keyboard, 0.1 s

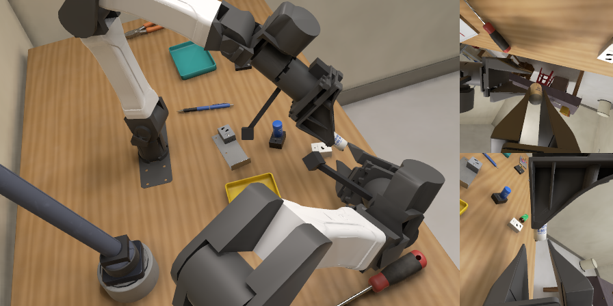R 122 594 511, 2 35 94, 51 -81 29, 36. L 96 578 543, 70 63 -34, 19 30 94, 20. Camera 714, -10 73 67, 99 14 0

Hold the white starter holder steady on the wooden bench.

R> a7 f3 w9 k2 e2 l2 x36 L> a2 f2 w10 i2 q1 j4 x3
